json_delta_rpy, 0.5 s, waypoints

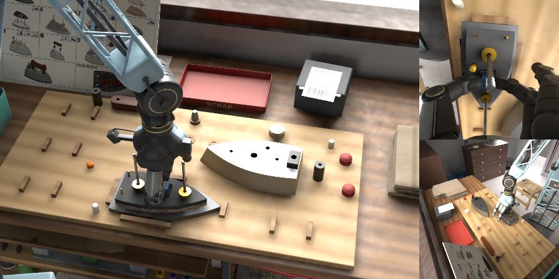R 500 -281 57, 2 2 -100, 96 -28 1, 17, tips 0 -23 157, 30 94 176, 0 17 159, -30 98 175. Base. Camera -401 -324 1088, 71 -5 -71, -8 -100 -2

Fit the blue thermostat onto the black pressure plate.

{"arm": {"position": {"x": 0.7, "y": -0.4, "z": -16.8}, "rotation": {"roll": 0.0, "pitch": 0.0, "yaw": 0.1}, "grip": 0.01, "thumb": {"thumb_x": 0.0, "thumb_y": 19.0, "thumb_z": -10.2}, "index": {"index_x": 0.0, "index_y": 1.0, "index_z": -0.2}, "middle": {"middle_x": 0.0, "middle_y": -29.4, "middle_z": -18.7}, "ring": {"ring_x": 0.0, "ring_y": 0.2, "ring_z": -0.1}}}
